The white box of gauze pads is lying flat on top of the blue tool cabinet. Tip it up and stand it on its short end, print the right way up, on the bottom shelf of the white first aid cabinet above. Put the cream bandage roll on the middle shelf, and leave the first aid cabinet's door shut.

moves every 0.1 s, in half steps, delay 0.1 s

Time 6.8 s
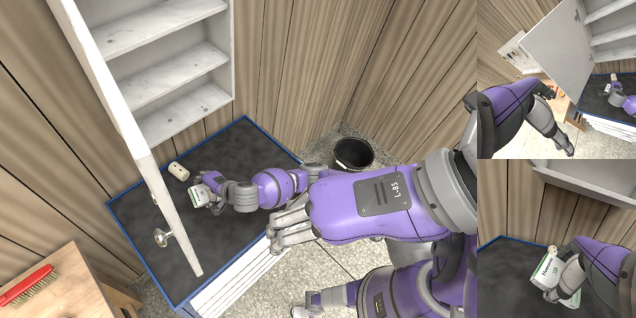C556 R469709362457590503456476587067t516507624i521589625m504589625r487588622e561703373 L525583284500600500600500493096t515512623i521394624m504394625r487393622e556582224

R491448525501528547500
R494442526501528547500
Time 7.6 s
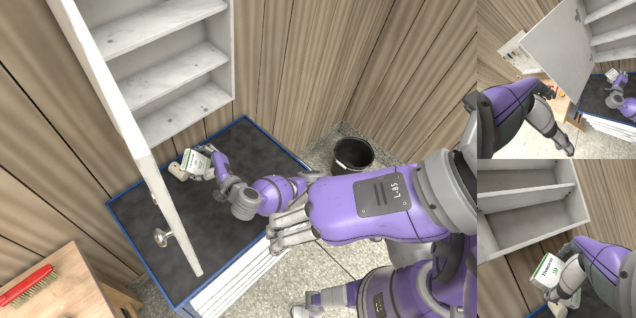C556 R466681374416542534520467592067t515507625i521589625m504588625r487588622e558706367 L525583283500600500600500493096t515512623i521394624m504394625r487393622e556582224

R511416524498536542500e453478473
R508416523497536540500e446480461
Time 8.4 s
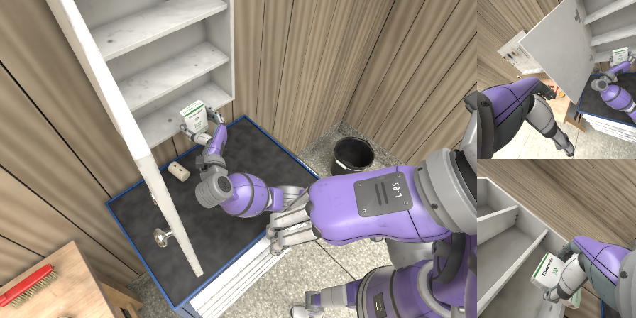C556 R469645386432502573573497568067t515507625i521589625m504588625r487588622e536696348 L525583283500600500600500493096t515512623i521394624m504394625r487393622e557582224

R499494503
hold
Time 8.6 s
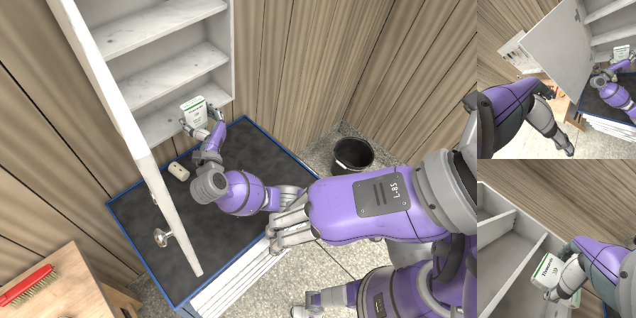C556 R469643387434501575575500566067t515507625i521589625m504588625r487588622e534694347 L525583283500600500600500493096t515512623i521394624m504394625r487393622e556582224

hold
hold
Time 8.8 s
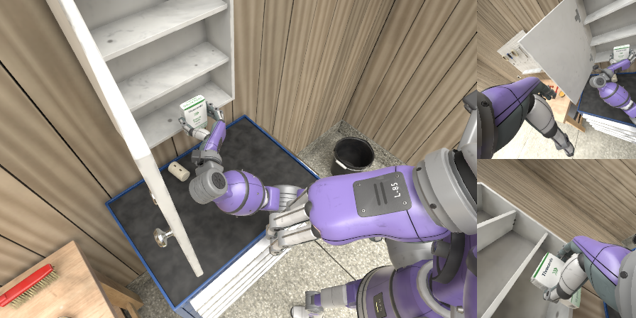C556 R469642387435500576576500565067t515507625i521589625m504588625r487588622e534693347 L525583283500600500600500493096t515512623i521394624m504394625r487393622e556582224

R497500506
R492500511
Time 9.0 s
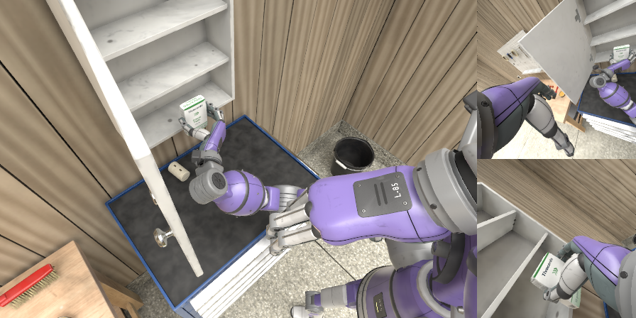C556 R469643387435500576576500565067t515507625i521589625m504588625r487588622e534693347 L525583283500600500600500493096t515512623i521394624m504394625r487393622e556582224

R481500524
R469502535
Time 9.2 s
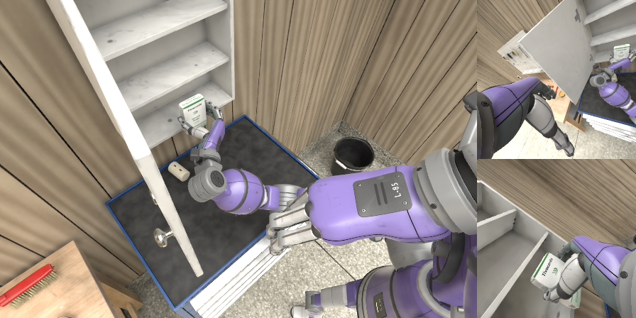C556 R467642390435500576576500565067t515507625i521589625m504588625r487588622e534692347 L525583283500600500600500493096t515512623i521394624m504394625r487393622e556582224

R463504544
R460502547
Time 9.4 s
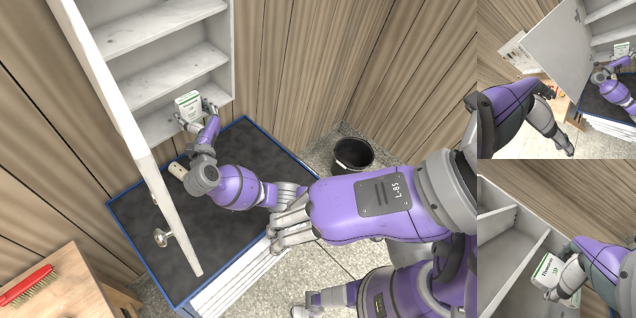C556 R463643394435500576576500565067t515507625i521589625m504588625r487588622e532690348 L525583284500600500600500493096t515512623i521394624m504394625r487393622e556582224

R458504548
R463504544501500502500
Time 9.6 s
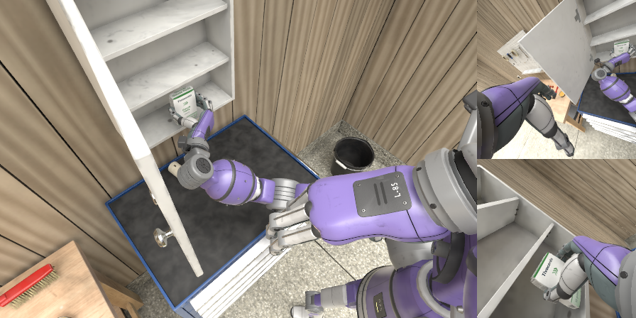C556 R459643398435500576576500565067t515507625i521589625m504588625r487588622e532688349 L525583284500600500600500493096t515512623i521394624m504394625r487393622e556582224

R473508533
R486512519
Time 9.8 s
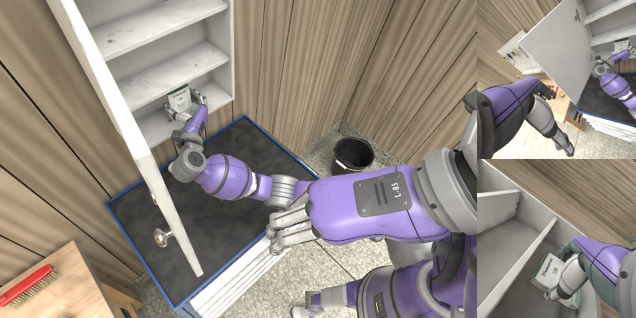C556 R455644403435499576576500565067t515507625i521589625m504588625r487588622e530684349 L525583284500600500600500493096t515512623i521394624m504394625r487393622e556582224

R493514508
R497512502
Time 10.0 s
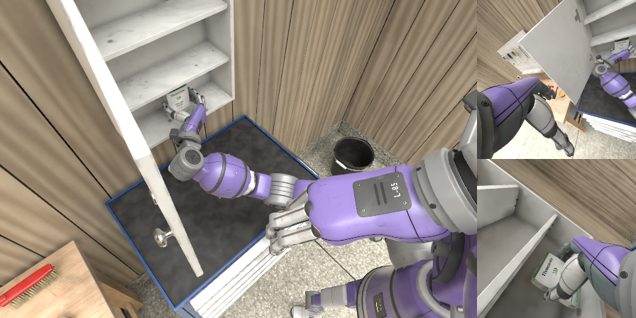C556 R454645405435499576576500565067t515507625i521589625m504588625r487588622e530683350 L525583284500600500600500493096t515512623i521394624m504394625r487393622e556582224

R498512501
R498510501499500498500
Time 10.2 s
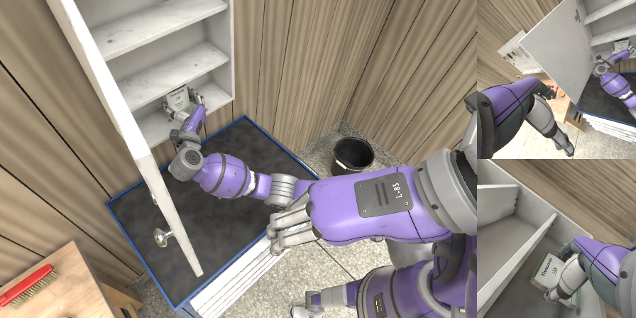C556 R454646405435499576576500565067t516506625i521588625m504588625r487588622e530684350 L526583283500600500600500493096t515512623i521394624m504394625r487393622e556582224

hold
hold
